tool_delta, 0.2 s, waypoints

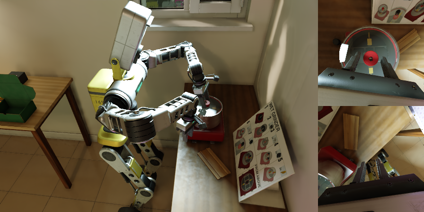R 86 790 703, 0 100 0, -66 0 -75, 30. L 209 808 961, 29 95 -12, -40 0 -92, 60. Base. Camera 1012, -4 65 76, 100 6 0

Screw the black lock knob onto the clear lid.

L504499490500500499500 B500500500
